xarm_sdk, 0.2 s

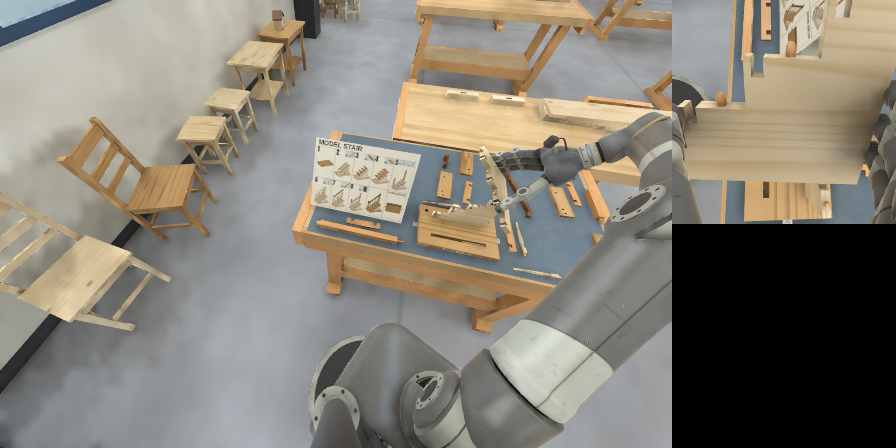R 694 106 337, -23 63 -75, 93 36 2, 152, tips 0 -97 174, 30 86 178, 0 86 178, -30 87 178. Base. Camera -5 200 869, 42 33 -84, 62 -78 0
arm.set_servo_cartesian([693.7, 105.9, 337.3, 178.7, -41.8, 111.9])
arm.set_gripper_position(850)
arm.move_thumb(0.0, -96.5, 174.0)
arm.move_index(30.3, 86.2, 178.1)
arm.move_middle(0.0, 86.3, 178.0)
arm.move_ring(-30.3, 86.5, 177.9)
base.move(0.0, 0.0, 0.0)

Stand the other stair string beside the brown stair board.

arm.set_servo_cartesian([691.0, 97.5, 312.9, 178.4, -47.8, 101.2])
arm.set_gripper_position(809)
arm.move_thumb(0.0, -60.3, 185.0)
arm.move_index(30.3, 65.4, 183.0)
arm.move_middle(0.0, 68.0, 182.2)
arm.move_ring(-30.3, 68.2, 182.2)
